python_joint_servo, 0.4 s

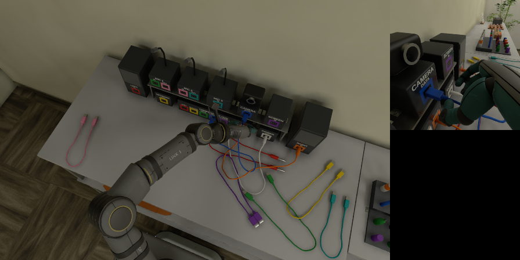R joints 120 -43 107 99 -5 26 119, 609 -58 150, 71 -1 -70, 0 -100 0, 17, tips 14 19 91, 14 61 91, 6 37 62. Torso joints 495. Base. Camera 164 -71 1000, 39 17 -91, 37 -93 -1
arm.servo_j([2.087, -0.757, 1.875, 1.733, -0.094, 0.458, 2.077])
arm.gripper.move(0.017)
arm.move_thumb(0.014, 0.019, 0.091)
arm.move_index(0.014, 0.061, 0.091)
arm.move_middle(0.006, 0.037, 0.062)
torso.move(0.495)
base.move(0.000, 0.000, 0.000)

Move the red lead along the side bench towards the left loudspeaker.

arm.servo_j([1.819, -0.626, 1.659, 1.905, -0.209, 0.482, 2.101])
arm.gripper.move(0.019)
arm.move_thumb(0.014, 0.017, 0.091)
arm.move_index(0.013, 0.062, 0.091)
